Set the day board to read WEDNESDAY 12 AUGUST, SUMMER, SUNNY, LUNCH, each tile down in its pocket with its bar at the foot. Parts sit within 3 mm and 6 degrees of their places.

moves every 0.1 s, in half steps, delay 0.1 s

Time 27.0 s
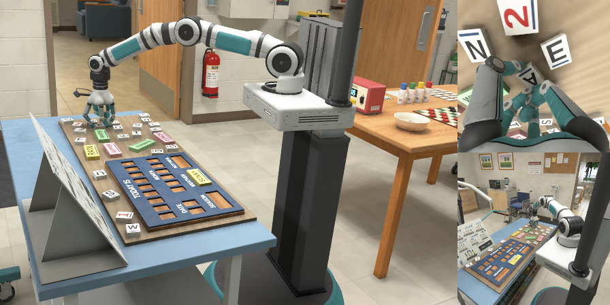C522 R380661717500600500584500554037t500463647i480507593m512518648r488517648l513504622e470558690

Rt500509497m498494499r501495499
Rt500510496m498492497r502493498
Rt500508496r502491496
hold
R502496500
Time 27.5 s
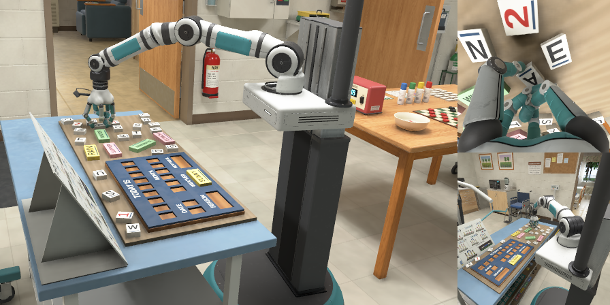C522 R380661717500600500584500554036t500463647i480507593m512517649r489517648l513504622e470558690

R504488498
R506474494500498502500
R517452475500486502500
R531438452502470500500
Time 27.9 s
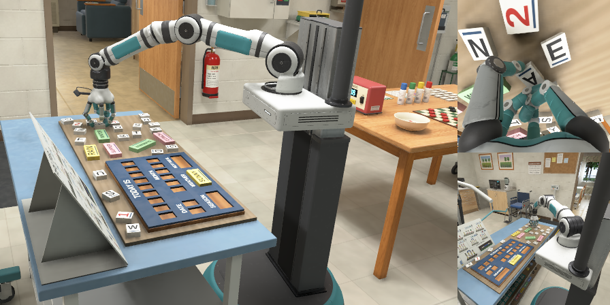C522 R381658717500600500583500556035t500462647i480507593m512516648r489516647l513504622e471551689

R548450425502454502500
R561472407500442502500
R570486394502434500500
R574494388502430500500
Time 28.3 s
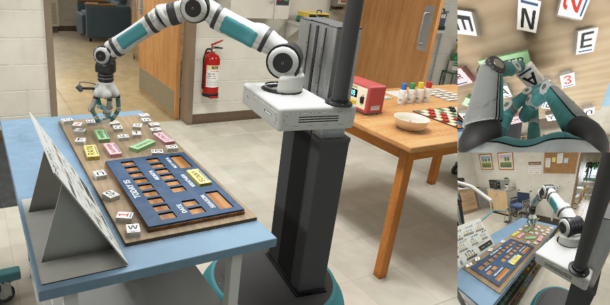C522 R389650703498600500563501578035t500462647i480507593m512516648r489516647l513504622e475534683

R576498386502430500500
R576498388502430502500
R576498388502428502500
R576498386502428500500
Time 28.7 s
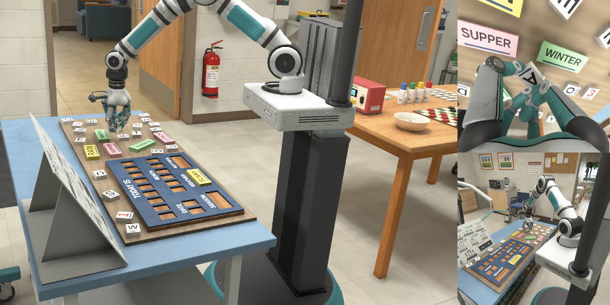C522 R407649676496600502509498600035t500463647i480507593m512516648r489516647l513504622e485516668

R574498386504428500500
R574498388504428500500
R574500388504430500500
R574500388504430500500
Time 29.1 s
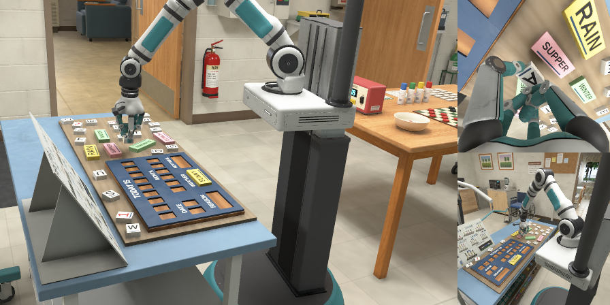C522 R420649654495600503463495593035t500462647i480507593m512516648r489516647l513504622e491510659

R574498388504428500500
R576498388504428498500
R574498388504430498500
R574498388504430500500
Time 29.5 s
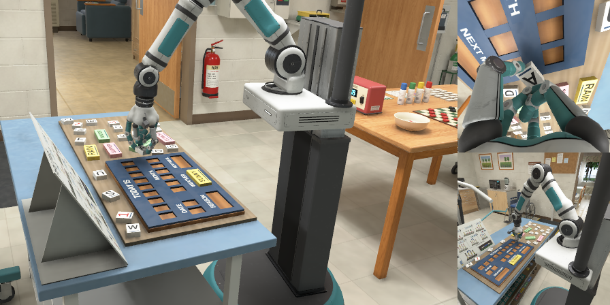C522 R438649627493600504417492555035t500462647i480507593m512516648r489516647l513504622e501504644

R574498390504430500500
R574498390506430498500
R570498392506430498500
R568498394506432498500
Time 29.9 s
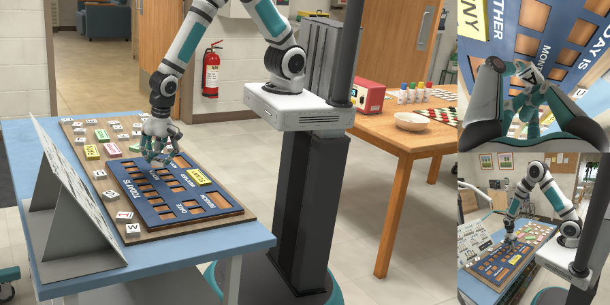C522 R452649606491600504401491512035t500462647i480507593m512516648r489516647l513504622e507503635

R561498407504440500500
R554498421504450500500
R541506444504462498500
R528514460502474498500
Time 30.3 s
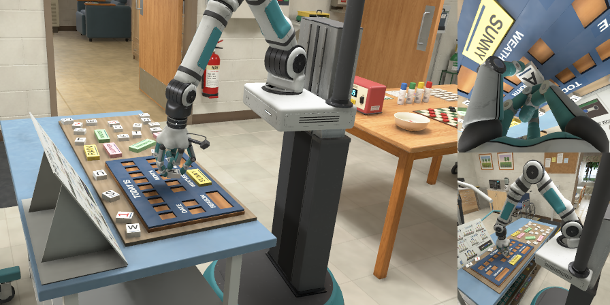C522 R466649583490599505407492464035t500462647i480507593m512516648r489516647l513504622e514505623

R515514477500486498500
R507508490500492500500
R504504500
R502500502498500500500
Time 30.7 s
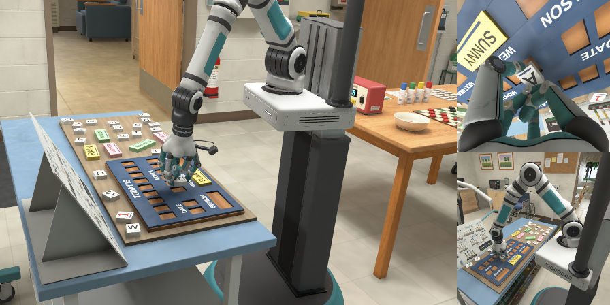C522 R469652579490599505411493455035t500462647i480507593m512516648r489516647l513504622e514507620

hold
hold
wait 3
R500500504
R500500506
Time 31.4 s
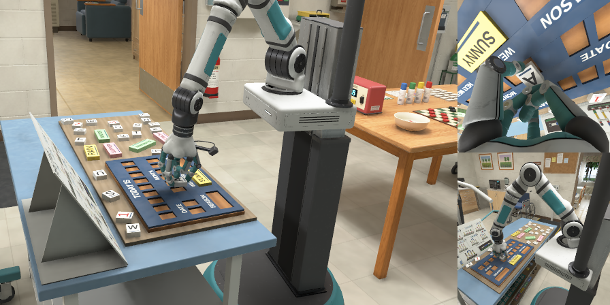C522 R469652579490599505411493455035t500462647i480507593m512516648r489516647l513504622e514507620

hold
hold
hold
R500508504500498500500
R500518506498496500500
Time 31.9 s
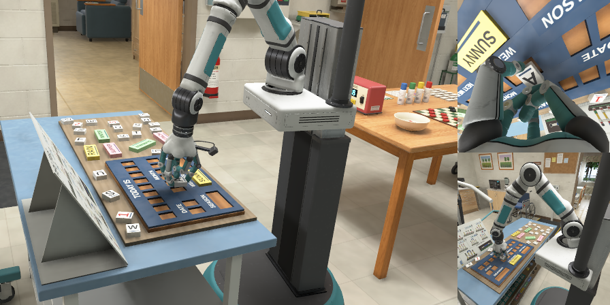C522 R469653579490599505411493455035t500462647i480507593m512516648r489516647l513504622e514507620

R500518506
R500510504
R504506502
R506502500
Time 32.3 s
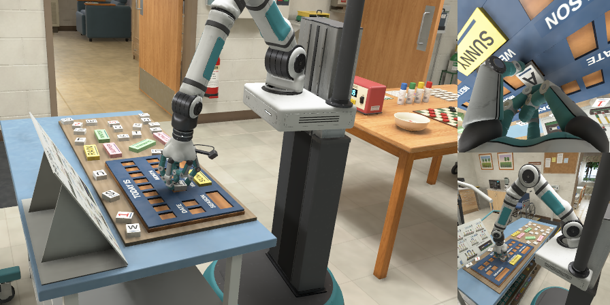C522 R469656580490599504412493453035t500462647i480507593m512516648r489516647l513504622e512509619

R504502502498500494500
R500504504493500486500
R498504504493500484500
R498504504497500488500t500500501m499498498r501498498
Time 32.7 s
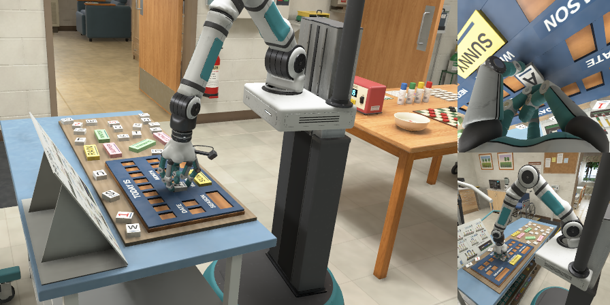C522 R469657579494600502412496454035t500463646i480507593m511517648r488516648l513504622e511509619

Rt500501500m500498498r502497497
R500502504500500498500t500503500r502496497
Rt500506499m499497498r503495498
Rt500509497m498495497r503494498
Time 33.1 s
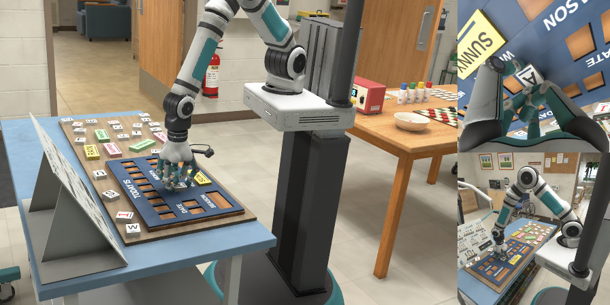C522 R469658580500600500411500454036t500461647i480507593m512516647r489516646l513504622e509510620

R502500502t500511496m497494497r502495499
hold
Rt500490500m503503500r498503500
Rt500490500
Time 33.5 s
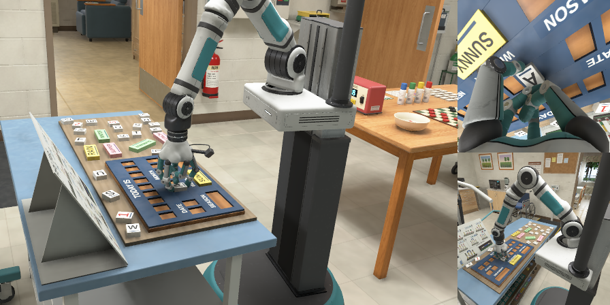C522 R469658580500600500411500454035t500463647i480507593m511516647r489516647l513504622e509510620

Rt500490500r497503500
Rt500489500m503503500r497503500
R500498502t500490500m503504500r497503500
Rt500498500m502504500r497504500
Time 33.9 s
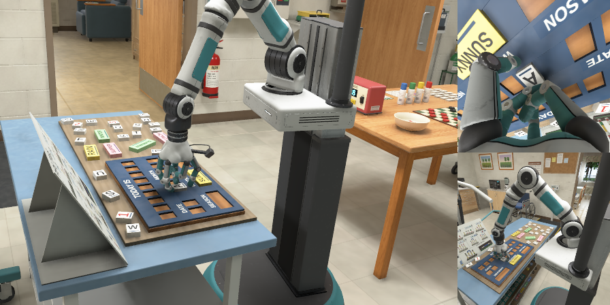C522 R469658580500600500411500454048t500451647i480507593m514519646r487518646l513504622e509510620

Rt500504500m501502500r499502500
Rt500506500
Rm499499500
Rt500503500
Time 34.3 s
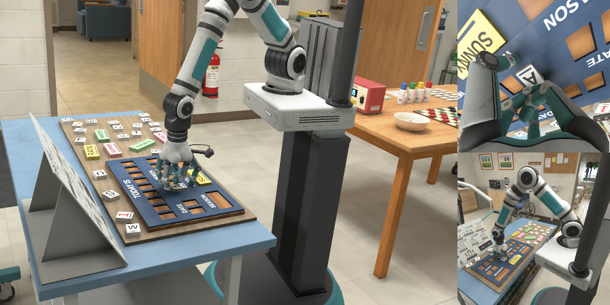C522 R469658580500600500411500454052t500451647i480507593m516522646r485521646l513504622e509510620

Rt500501500
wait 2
R500488502
R496476500500502500500
R480466497500516500500
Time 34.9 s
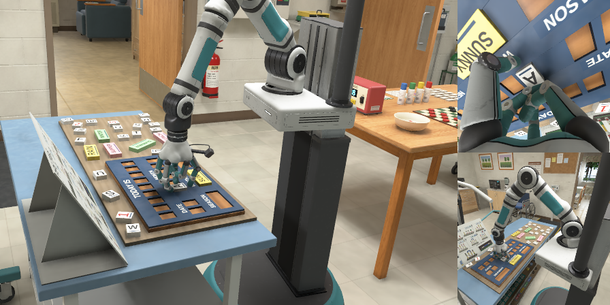C522 R469657580500600500411500454051t500452647i480507593m515521646r485521646l513504622e509510620

R460464492500532500500t500501500
R431476486500550500500r499500500
R411492481500564500500
R399498479498574500500
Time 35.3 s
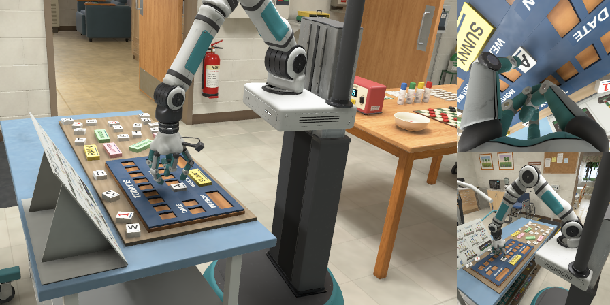C522 R460651577500600501403500474050t500453647i480507593m515521646r485521646l513504622e508510622

R399498477498576500500
R401498479500574500500
R407498481500568502500
R419502484500560502500
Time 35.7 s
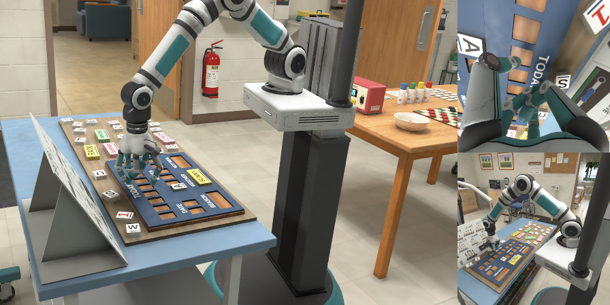C522 R438651572501600500404501528050t500453647i480507593m515521646r484521646l513504622e497520620

R435506485500550502500
R451516491498536502500
R468520494498524502500
R484516497500514500500
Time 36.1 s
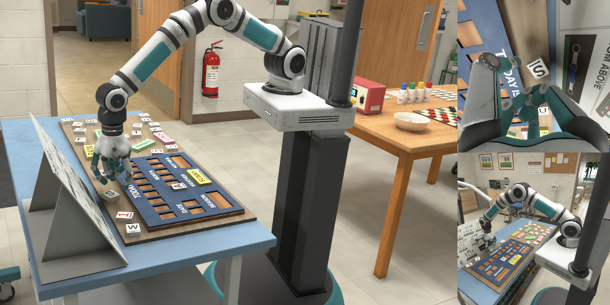C522 R423654569500600500422500563050t500453647i480507593m515521646r484521646l513504622e489532618

R494506498500506500500
R498502502
hold
hold
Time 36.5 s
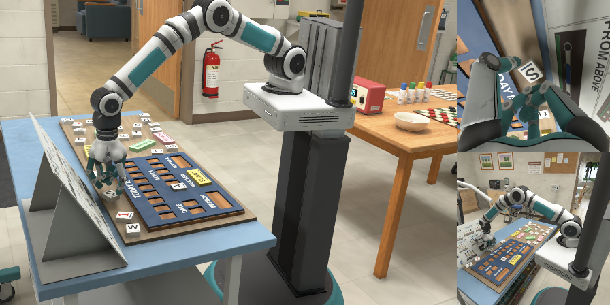C522 R421656568501600500425500566050t500453647i480507593m515521646r484521646l513504622e488534617

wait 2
R500508502500502502500
R498520504
R500524504
R500520504
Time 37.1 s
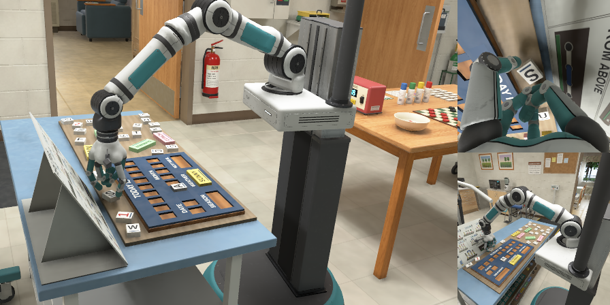C522 R421658568500600500426500567050t500453647i480507593m515521646r484521646l513504622e488536617

R502510502
hold
R502500502
hold
